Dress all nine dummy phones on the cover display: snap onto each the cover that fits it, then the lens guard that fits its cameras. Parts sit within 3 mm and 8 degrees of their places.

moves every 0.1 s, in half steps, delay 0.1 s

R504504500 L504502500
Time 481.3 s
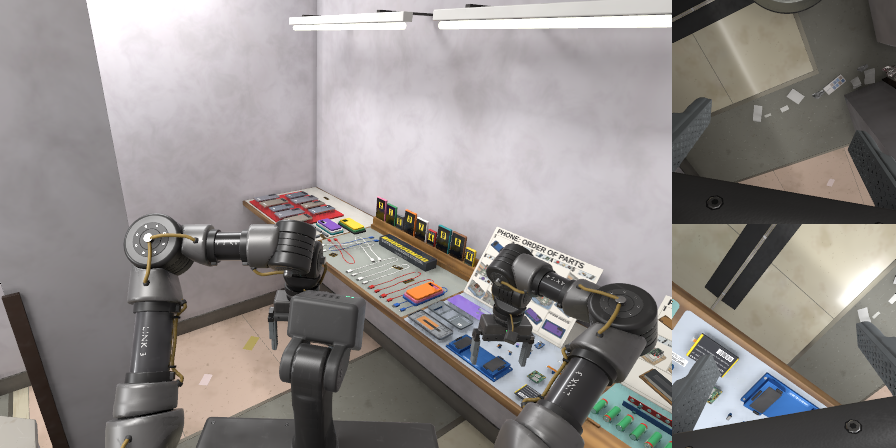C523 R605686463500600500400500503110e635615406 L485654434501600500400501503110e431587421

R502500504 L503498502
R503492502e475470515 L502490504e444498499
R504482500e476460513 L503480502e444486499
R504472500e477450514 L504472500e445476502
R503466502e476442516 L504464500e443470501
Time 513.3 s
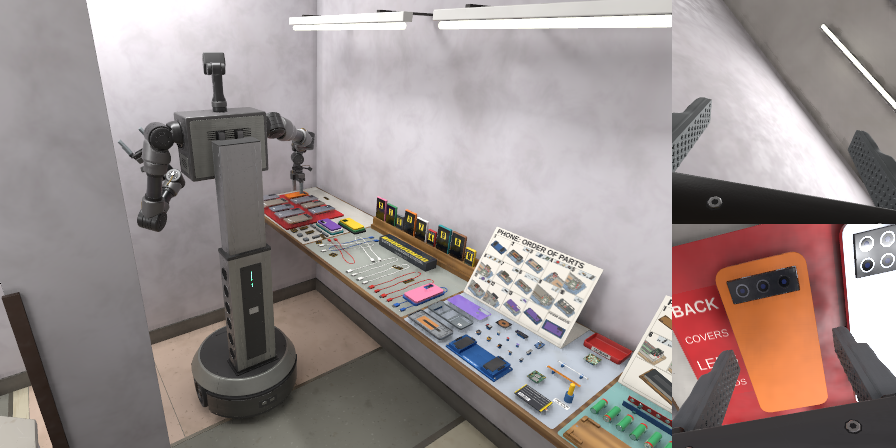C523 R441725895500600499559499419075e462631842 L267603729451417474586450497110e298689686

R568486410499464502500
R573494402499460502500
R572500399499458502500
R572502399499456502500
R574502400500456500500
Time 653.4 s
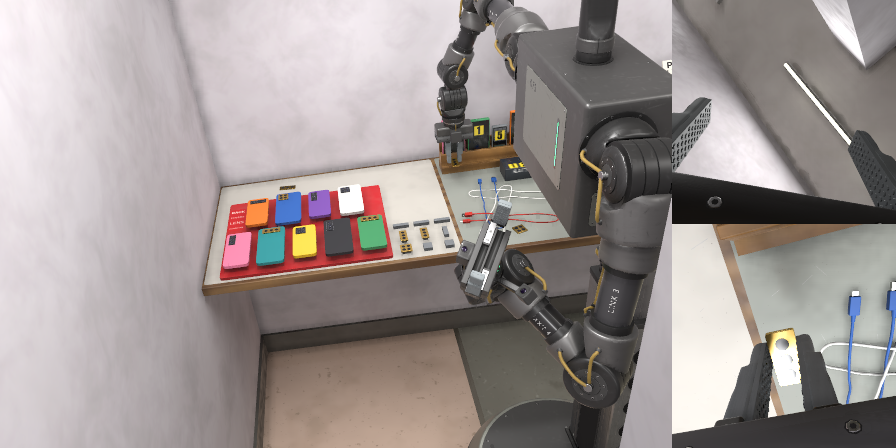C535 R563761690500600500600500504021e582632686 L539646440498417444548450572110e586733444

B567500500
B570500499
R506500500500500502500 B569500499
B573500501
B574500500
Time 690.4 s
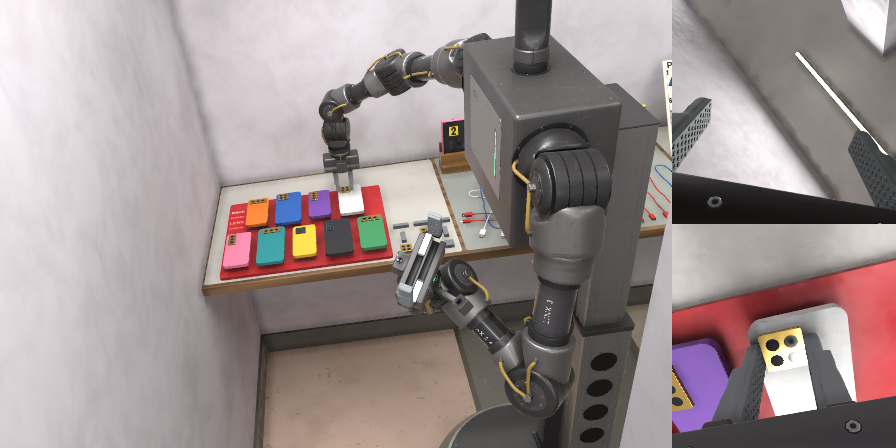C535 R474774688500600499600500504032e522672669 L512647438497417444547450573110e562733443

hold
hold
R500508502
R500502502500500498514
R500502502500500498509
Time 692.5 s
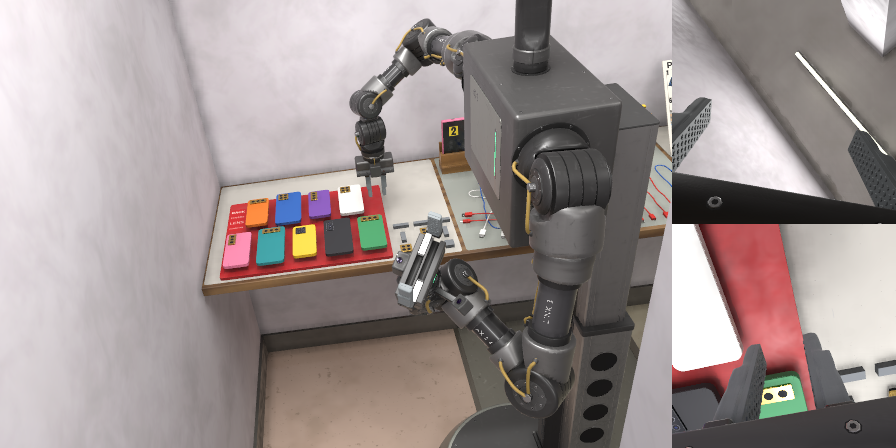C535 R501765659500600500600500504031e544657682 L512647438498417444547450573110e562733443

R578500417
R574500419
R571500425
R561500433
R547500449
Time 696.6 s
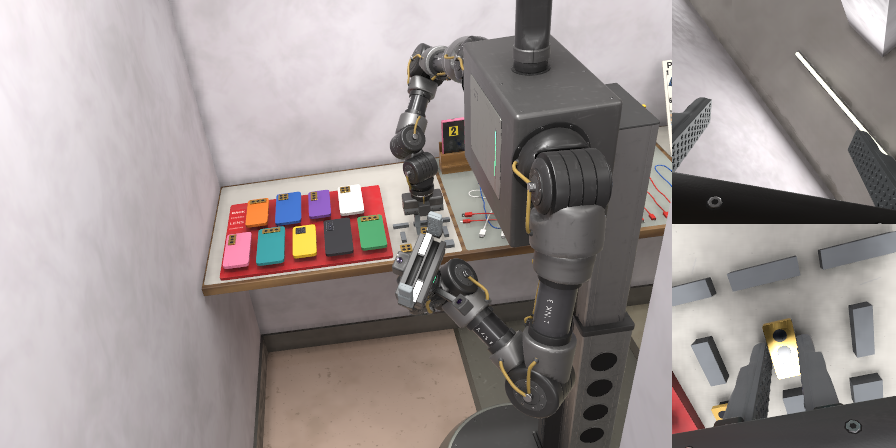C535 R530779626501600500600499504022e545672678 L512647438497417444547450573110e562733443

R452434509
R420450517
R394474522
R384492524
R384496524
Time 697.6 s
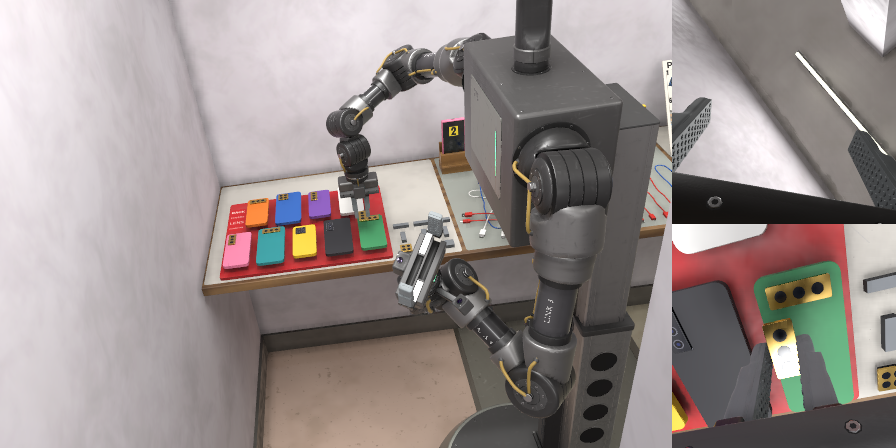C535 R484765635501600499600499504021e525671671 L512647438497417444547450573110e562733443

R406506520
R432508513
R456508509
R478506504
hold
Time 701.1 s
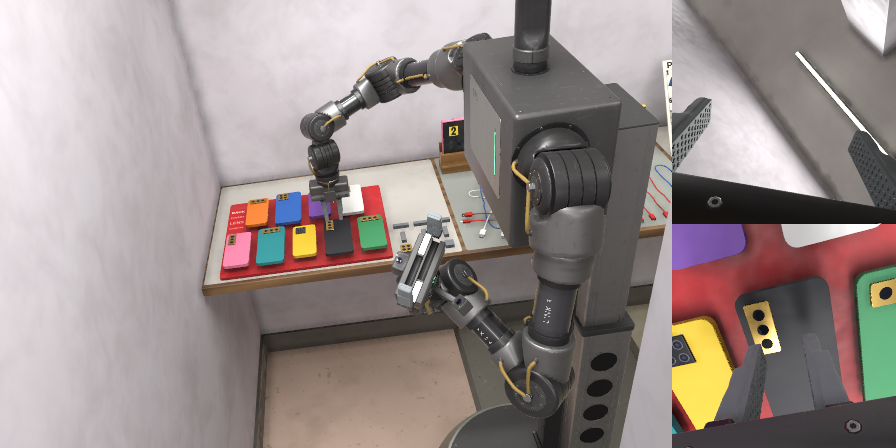C535 R467766636500600500600500504030e516674665 L512647438497417444547450573110e562733443

R607502450
R605502448
R603502448
R603500448
R595500452
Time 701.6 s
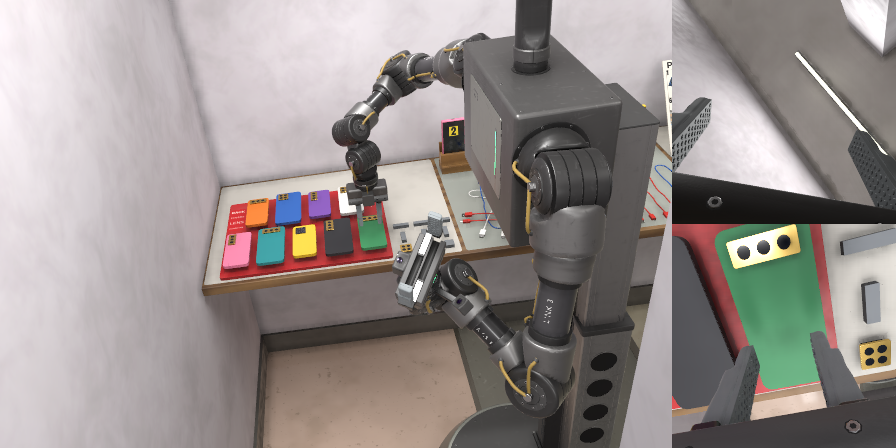C535 R495766623500600500600500504042e526674671 L512647438498417444547450573110e562733443

R581500458e508510500
R561500469
R540500479
R522500490
hold
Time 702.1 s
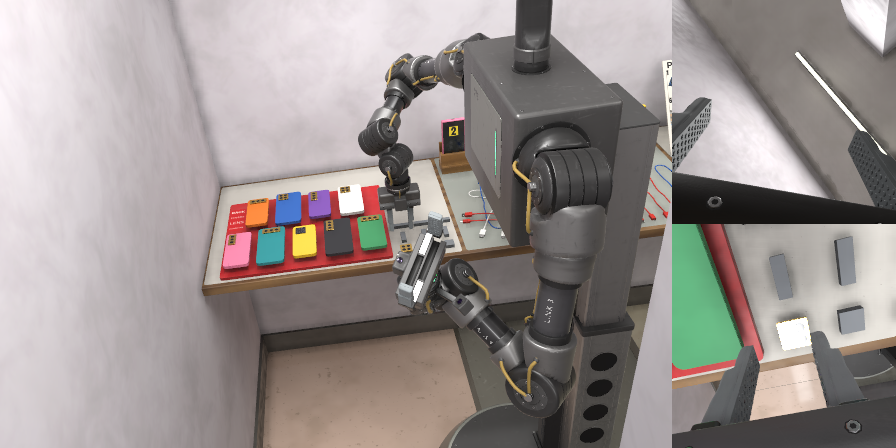C535 R514765614500600500600500504042e529677670 L512647438497417444547450573110e562733443

hold
hold
hold
R500522490
R500542480
R502554482
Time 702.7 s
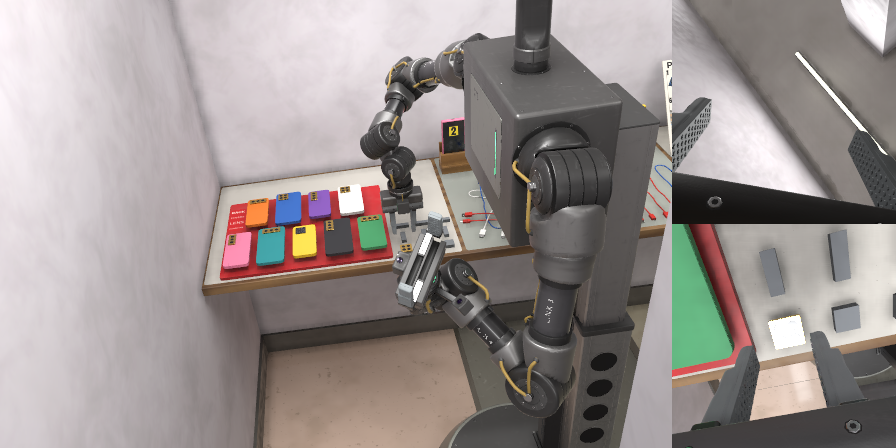C535 R515768612501600500600499504042e529678670 L512647438497417444547450573110e562733443

R500556490
R502546496
R502532500
R500516502
hold
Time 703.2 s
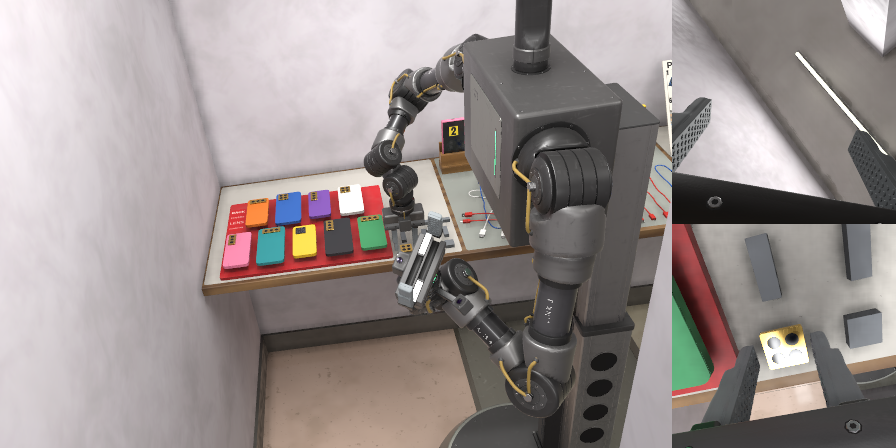C535 R515780610501600500600499504042e530686666 L512647438497417444547450573110e562733443

hold
hold
R500500498500502500497
R500500500500502500496
R500500500500500500508
R500500500500500500497
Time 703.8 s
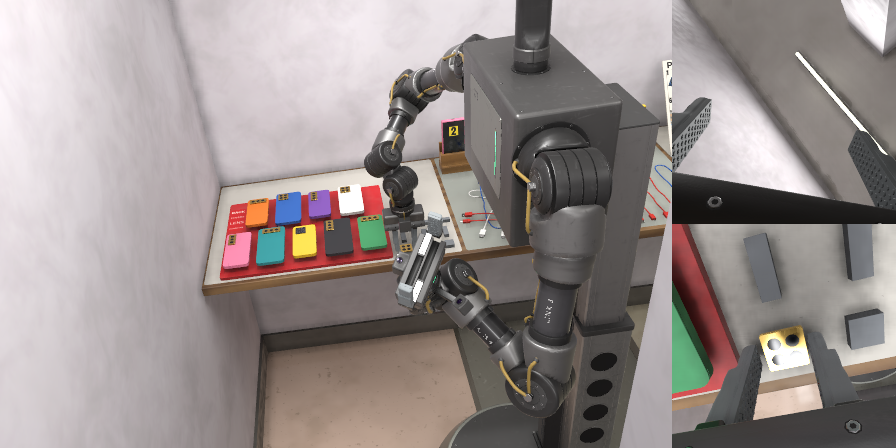C535 R515780610501600500600499503038e531686666 L512647438497417444547450573110e562733443

hold
hold
R500500500500500500497
hold
R500500500500500500497
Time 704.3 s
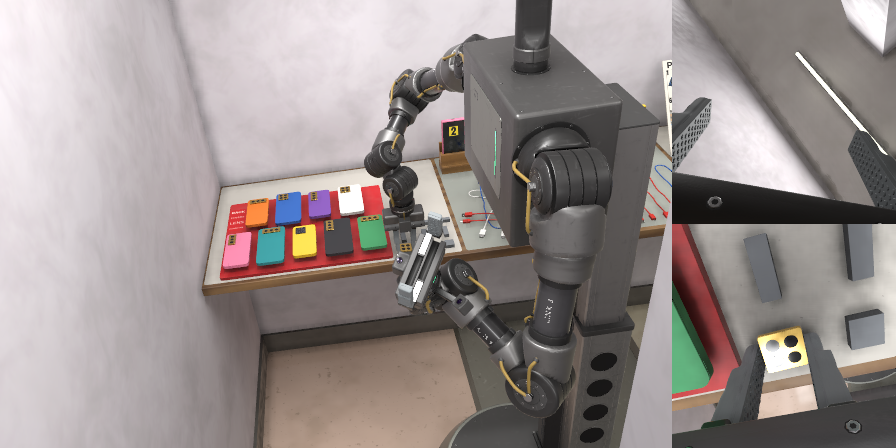C535 R515781610501600500600499503033e531686666 L512647438497417444547450573110e562733443

hold
hold
R500498500500500500496
R500498500500500500508
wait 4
R500476498500500500490
R496450500
R470436511
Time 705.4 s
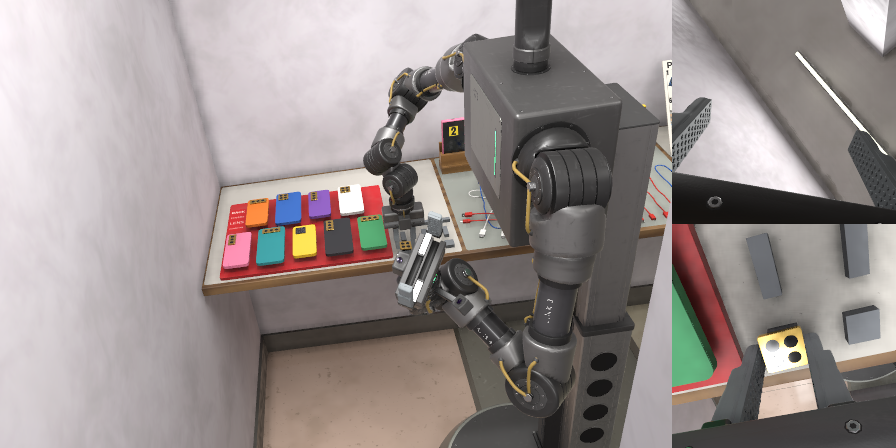C535 R515777610500600499600500503032e530685666 L512647438497417444547450573110e562733443

R436436523e462450509
R407456534e456448505
R389480542
R379494544
R377496544
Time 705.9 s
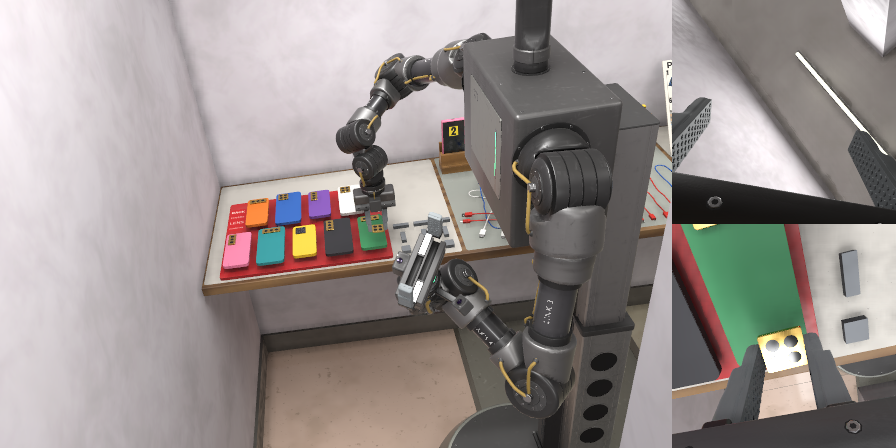C535 R494766618501600500600499503032e522675668 L512647438497417444547450573110e562733443

R377498544
R377500544
R375500542
R379500542
R387504540502498502500
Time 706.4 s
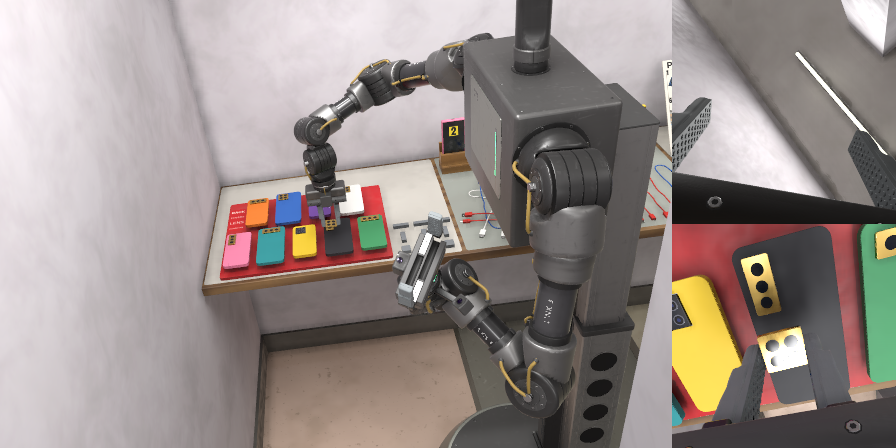C535 R460765629501600499600499503032e510674660 L512647438497417444547450572110e562733443

R397506538
R421508529
R448510521
R476508510502500502500
hold
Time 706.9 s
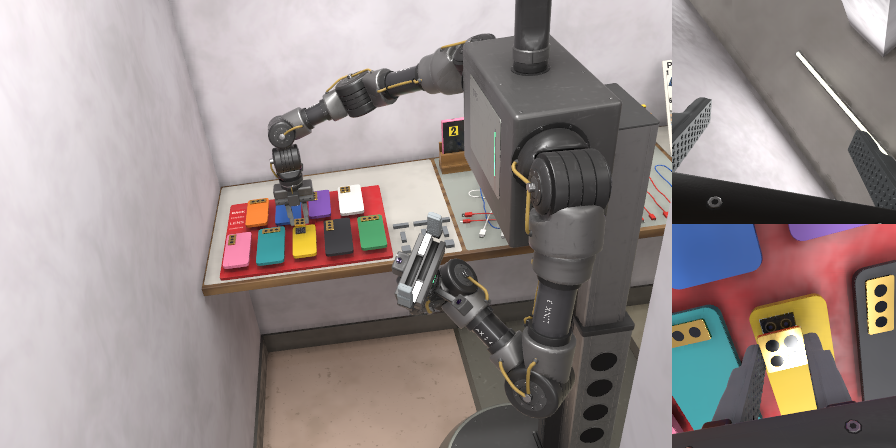C535 R439767637501600499600499504032e494673645 L512647438497417444547450572110e562733443

hold
R500500502
hold
hold
R502516500
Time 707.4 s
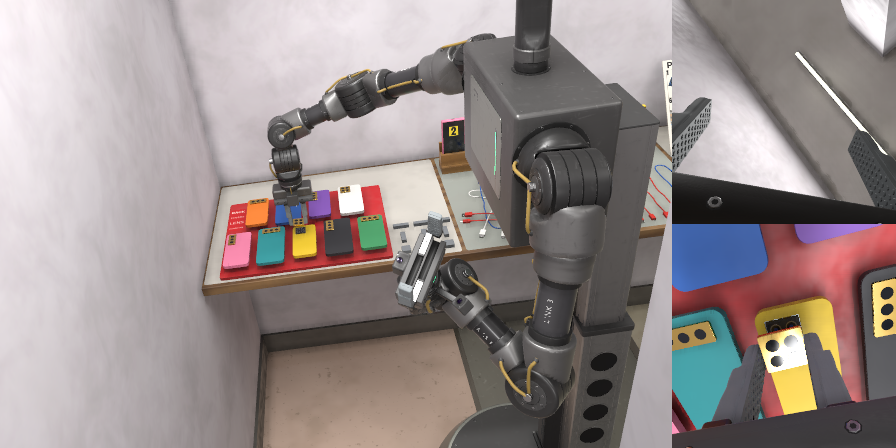C535 R439767638500600500600500504032e494673644 L512647438497417444547450573110e562733443

R502528502
R502530502
R500522500
R500518500
R500514500
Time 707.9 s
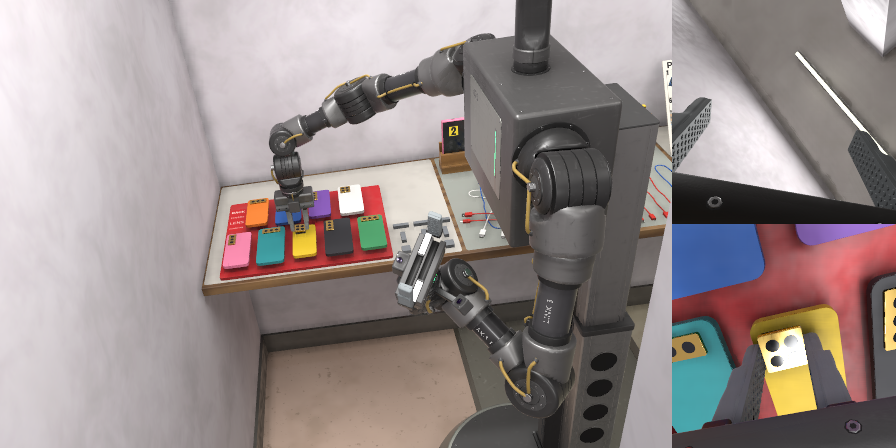C535 R439773638501600500600500504032e493676641 L512647438497417444547450573110e562733443

R500512498
R502514498
R502514498
hold
R500506500
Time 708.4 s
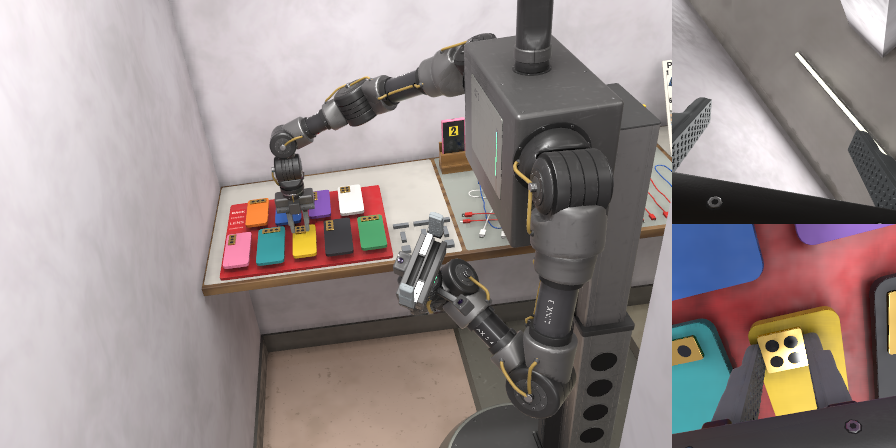C535 R439775638500600499600500504032e492677640 L513647438498417444547450573110e562733443

R500500502
R500502502
R500506502
hold
hold
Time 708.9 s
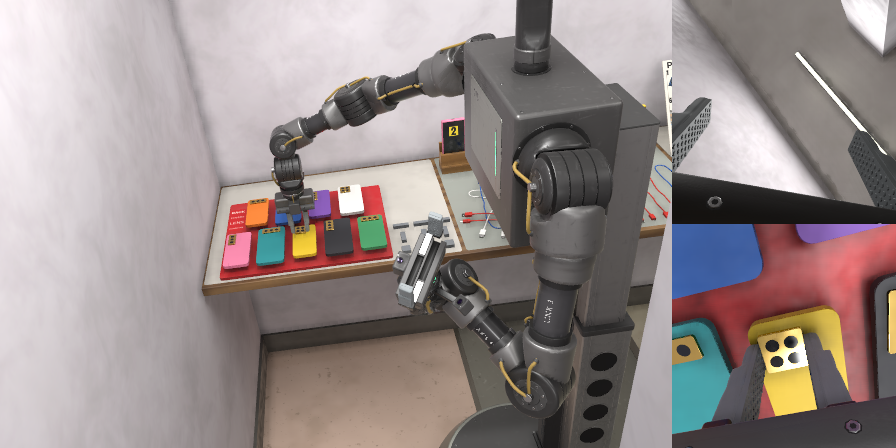C535 R439775638500600500600500504032e493677640 L513647438498417444547450572110e562733443

R500502502
R500498502
hold
hold
hold
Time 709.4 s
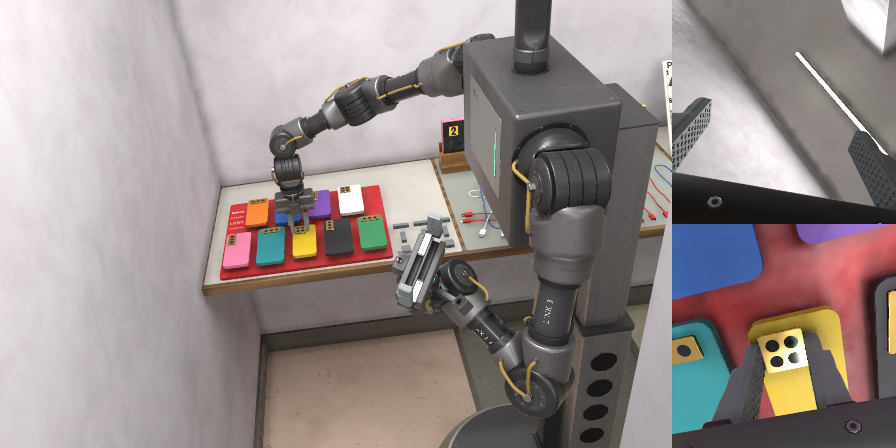C535 R439774638500600499600500504032e493677640 L512647438497417444547450573110e562733443

R500498500500500500514
R500498500500500500509
R500500500
R500500500
hold
hold
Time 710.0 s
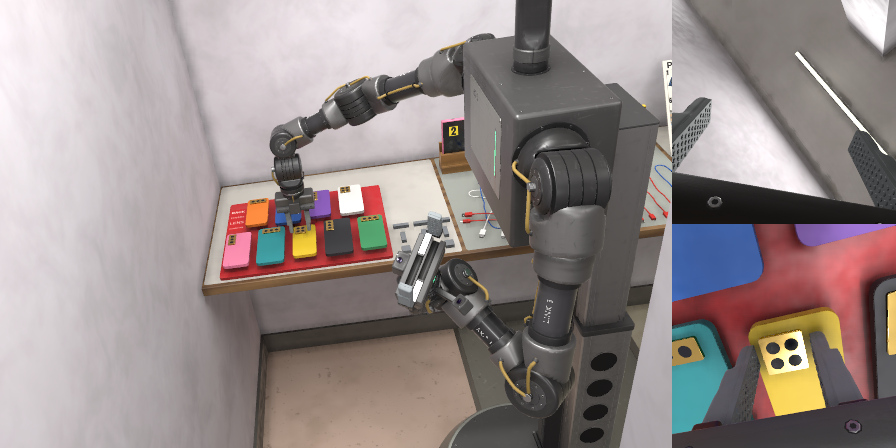C535 R439774638500600500600500504041e493677641 L512647438497417444547450573110e562733443

R500494498
R500484498
R500480500
R500484502
R502490502
hold
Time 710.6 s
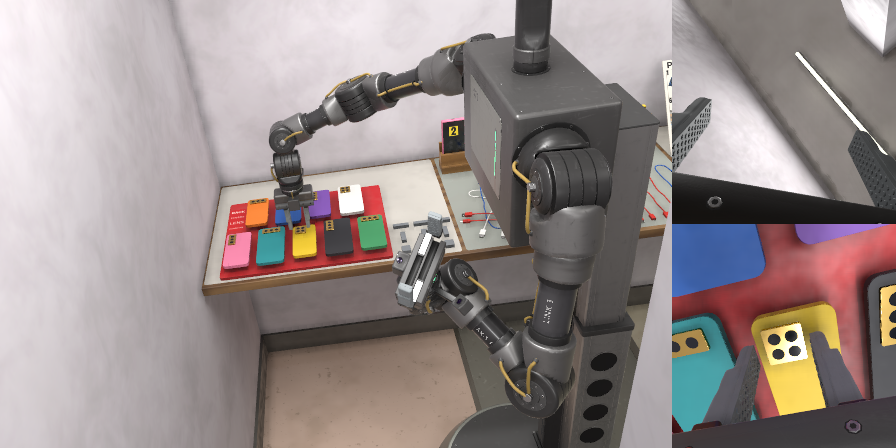C535 R439771638500600500600500504041e493675642 L512647438497417444547450573110e562733443

R500500500
R500502498500500500473
hold
hold
R500502500
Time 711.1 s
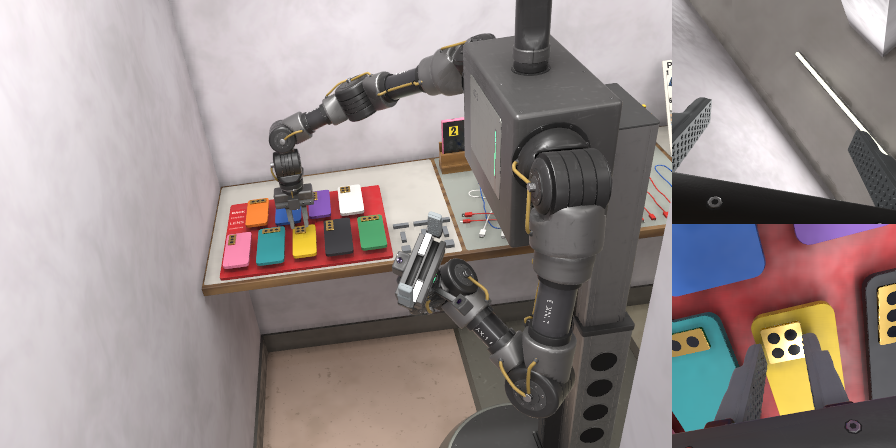C535 R439771638500600500600500504023e494675643 L512647438497417444547450573110e562733443

hold
hold
hold
R500502500
R500506500
R500512500
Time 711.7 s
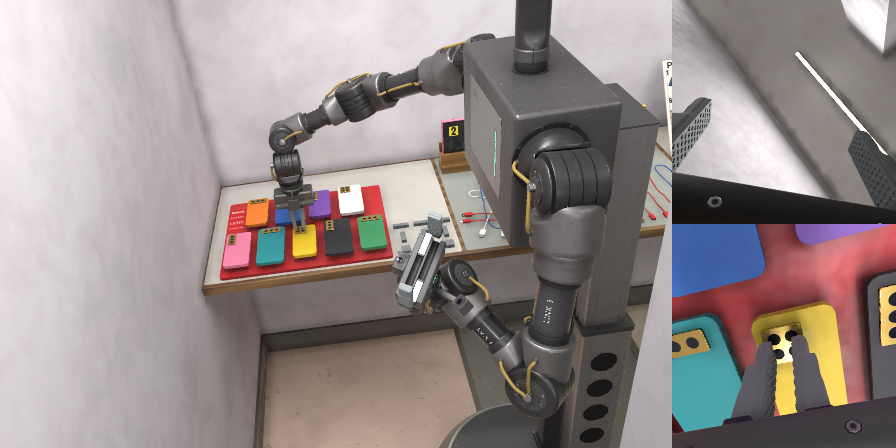C535 R439771638500600500600500504014e493675642 L512647438497417444547450573110e562733443

R502514500
R500512500
R500510500
hold
hold
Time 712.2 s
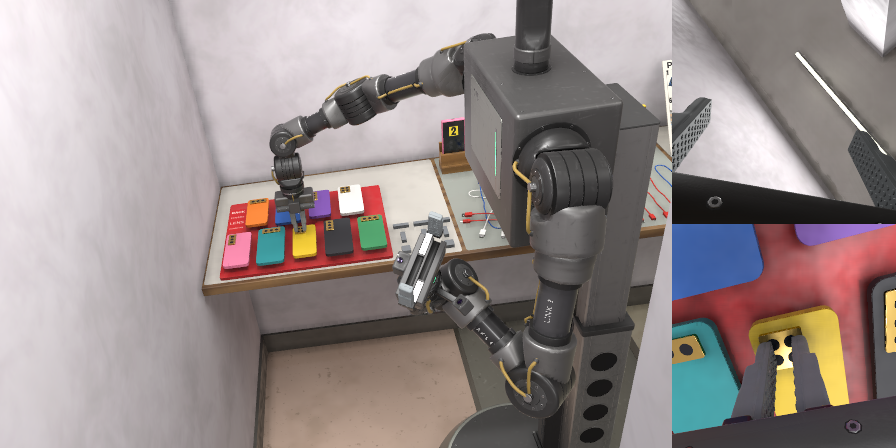C535 R439774638500600500600500504014e493677641 L513647438498417444547450572110e562733443

R500498498
R500490500
hold
R500494500
hold
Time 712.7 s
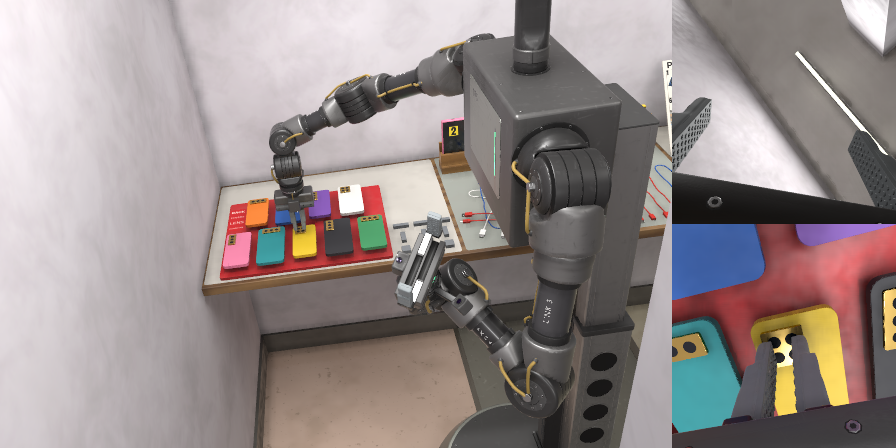C535 R439773638500600500600500504014e493676642 L512647438497417444547450573110e562733443

hold
R500478500
R500452500
R502422500e507454536
R506402498500500500540e507436542
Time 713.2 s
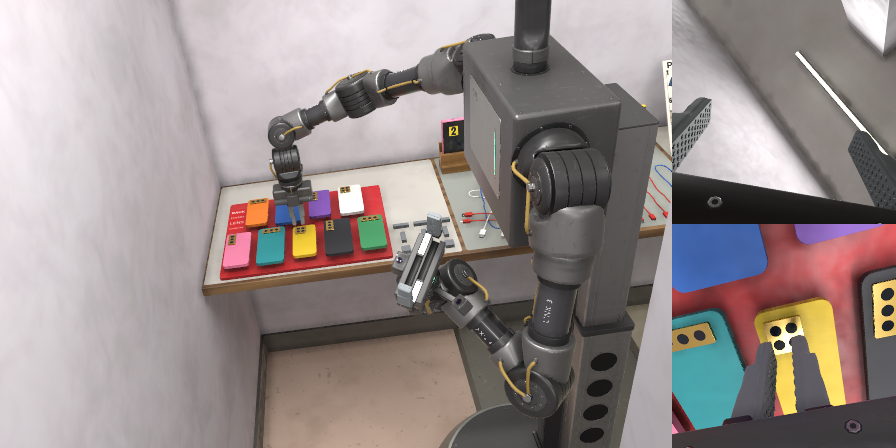C535 R439766638500600500600500504014e494674644 L512647438497417444547450573110e562733443

R514390496500500500540e509422546
R528394489500500498540e519414548
R552420481500500498540e529426549
R572456475500500498540e535448545
R568482475498500498540e529464533
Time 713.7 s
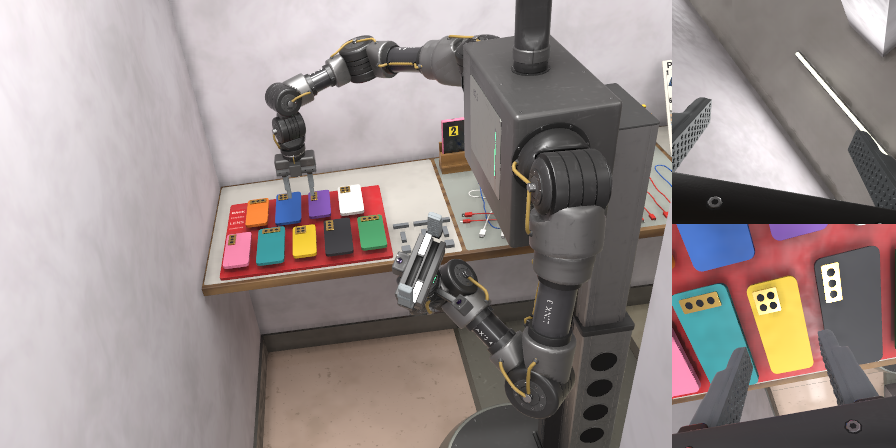C535 R445742635500600500600500504054e498654657 L512647438497417444547450573110e562733443

R548496481498500498540e518476520
R526500490498500498536e510490510
Re504496504
hold
R498500500500500500500
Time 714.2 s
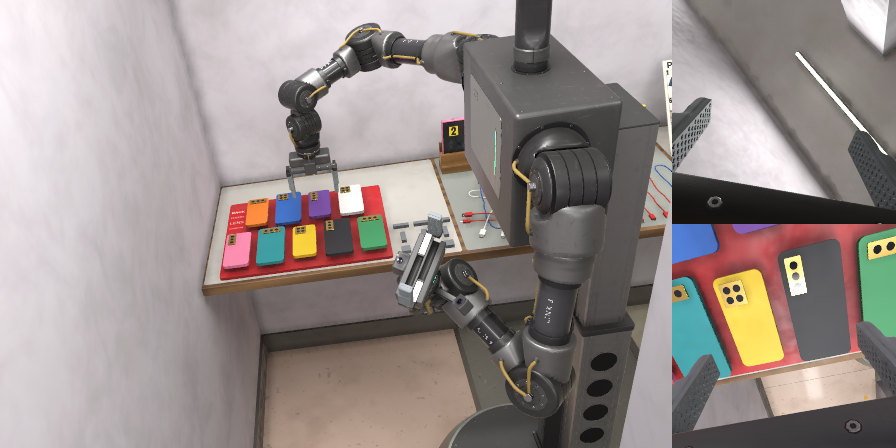C535 R456740632500600500600500504110e503649662 L512647438497417444547450573110e562733443

R500500500
hold
hold
hold
hold
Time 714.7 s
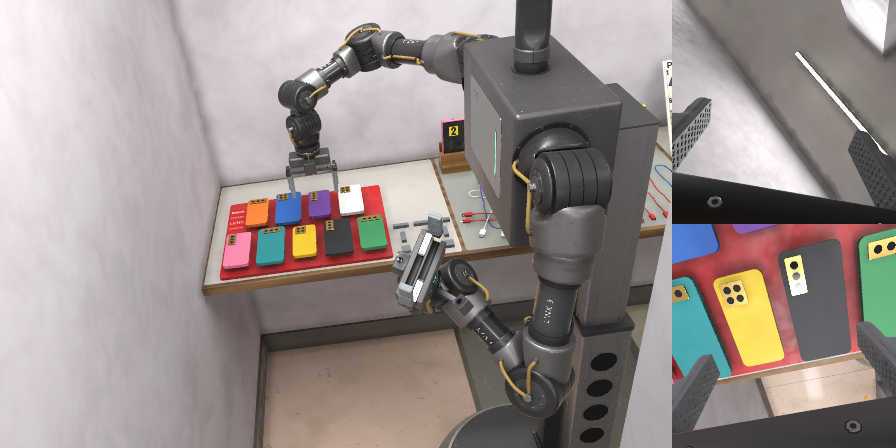C535 R456740632500600500600500504110e503649662 L512647438497417444547450573110e562733443

hold
hold
hold
hold
hold
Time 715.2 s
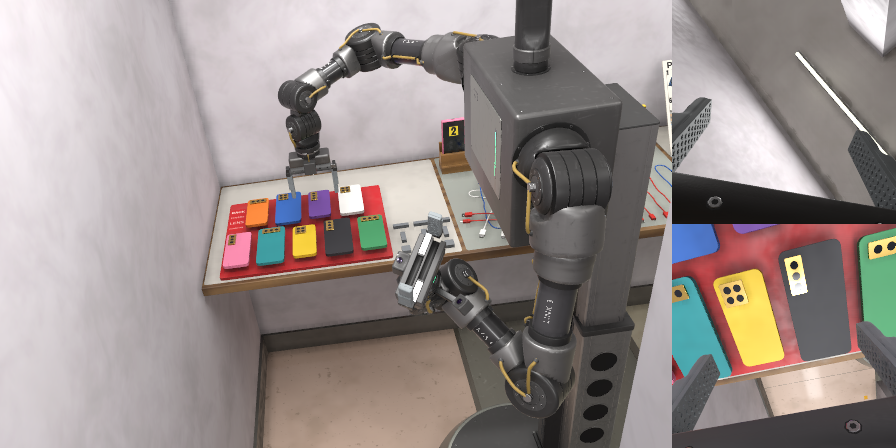C535 R456740632500600500600500504110e503649662 L512647438497417444547450573110e562733443

done
